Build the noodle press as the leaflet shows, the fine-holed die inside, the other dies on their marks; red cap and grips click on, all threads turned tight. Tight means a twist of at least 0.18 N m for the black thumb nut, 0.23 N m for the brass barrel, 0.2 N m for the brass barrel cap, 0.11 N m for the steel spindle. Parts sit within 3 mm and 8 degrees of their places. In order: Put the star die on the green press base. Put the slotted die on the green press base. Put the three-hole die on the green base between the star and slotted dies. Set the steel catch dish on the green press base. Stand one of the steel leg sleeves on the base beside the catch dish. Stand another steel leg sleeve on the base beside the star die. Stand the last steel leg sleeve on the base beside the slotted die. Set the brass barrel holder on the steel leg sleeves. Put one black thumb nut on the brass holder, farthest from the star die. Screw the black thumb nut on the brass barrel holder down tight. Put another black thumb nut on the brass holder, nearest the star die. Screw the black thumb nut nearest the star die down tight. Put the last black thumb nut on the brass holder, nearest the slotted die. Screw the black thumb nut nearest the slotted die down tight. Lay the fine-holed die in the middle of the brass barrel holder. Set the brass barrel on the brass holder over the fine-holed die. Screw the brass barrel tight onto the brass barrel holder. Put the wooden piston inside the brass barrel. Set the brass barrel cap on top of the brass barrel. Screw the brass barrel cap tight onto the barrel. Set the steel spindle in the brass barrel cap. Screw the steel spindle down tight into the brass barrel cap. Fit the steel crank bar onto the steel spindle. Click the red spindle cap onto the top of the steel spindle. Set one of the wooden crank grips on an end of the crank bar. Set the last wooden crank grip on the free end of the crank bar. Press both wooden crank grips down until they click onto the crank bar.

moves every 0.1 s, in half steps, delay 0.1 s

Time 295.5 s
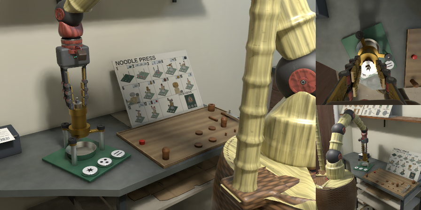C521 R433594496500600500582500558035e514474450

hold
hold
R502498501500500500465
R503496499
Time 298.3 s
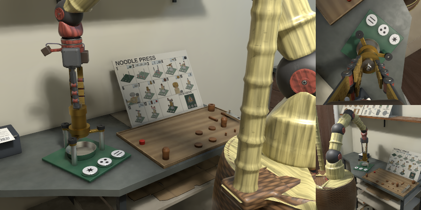C521 R433594495500600500509500400029e514474450

hold
hold
R503492497500498500500
R504472499500494500500
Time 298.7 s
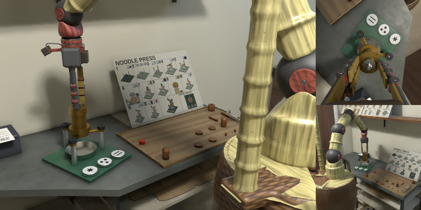C521 R433594496500600500509500400044e514474450

R511452504500488500500
R538450518500480500500
R571468533500470500500
R604494549501462498500
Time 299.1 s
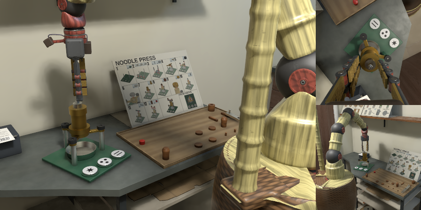C521 R438586498500600500520500402044e518470449

R620510558501456498500
R627522561501454498500
R625526562501452498500
R625528560501452496500
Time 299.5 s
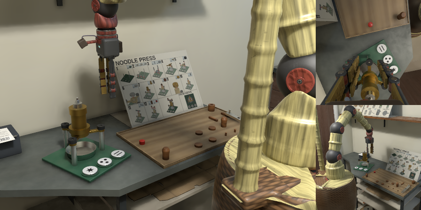C521 R462589510500600501549501413044e530465452

R625528560501452496500
R625528560503452497500
R625526562503452497500
R625526560503452499500
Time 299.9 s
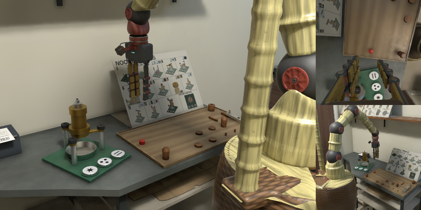C521 R487596523501600502575501434044e540463457

R625526560503454499500
R626528563504454499500
R625528562505452498500
R625528562503452497500
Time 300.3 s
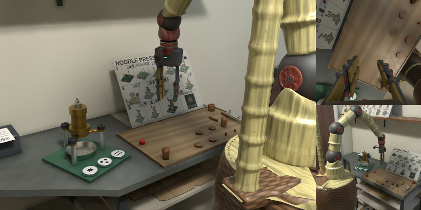C521 R513602535500600504593501463044e550463463

R625526562503452499500
R625528562504452499500
R625528562504452499500
R625528562504452499500
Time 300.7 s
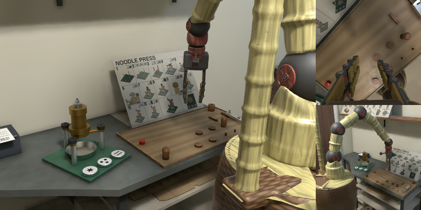C521 R538608548499600506600502496044e561465471

R625528562504454499500
R625530562504454499500
R623528561504452501500
R615526559504454501500
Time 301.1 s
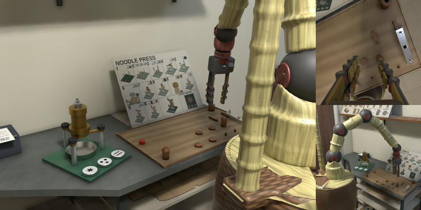C521 R564615561496600507596502529044e573471480

R606526554504458499500
R589524543503466499500
R570522535503472499500
R545520524503482499500
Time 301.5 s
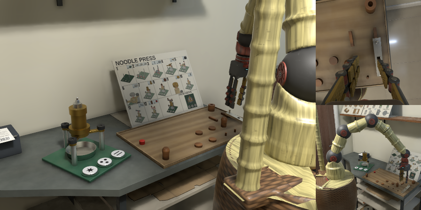C521 R585620571493600507584503554044e584479489

R525518513503490499500
R509510503
Re502506518
hold
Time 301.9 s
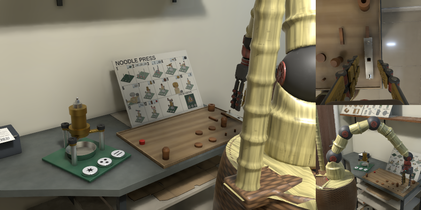C521 R590624574493599507580502560044e588483493

hold
R501520498
R501542498501500498500
R501556498499500497500
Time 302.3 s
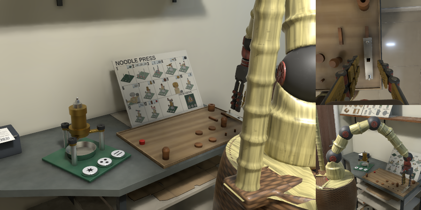C521 R590627574493599507580501560044e588483494

R500546500
R499536496
R499522496
hold
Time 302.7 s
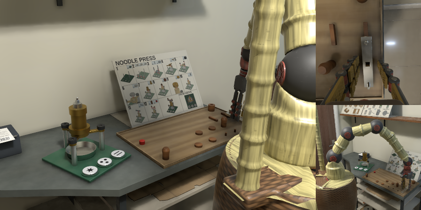C521 R590637574494600506580501560044e589490498

hold
R499496497
hold
hold
hold
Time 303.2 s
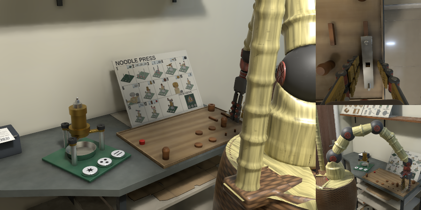C521 R590638574494600507580501560044e589491499

R497494497
hold
hold
hold
R499496497500500500460
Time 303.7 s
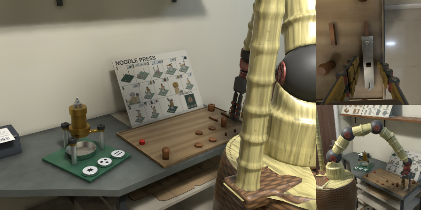C521 R590637574494600507580501560044e588491499

R499496497500500500460
R499496497500500500460
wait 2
R499496497500500500461
hold
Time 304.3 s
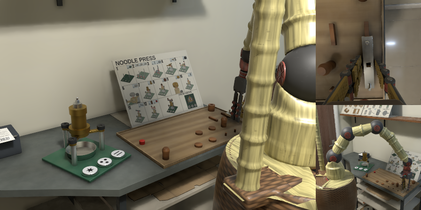C521 R590637574494600507580501560028e588491499

hold
hold
hold
hold
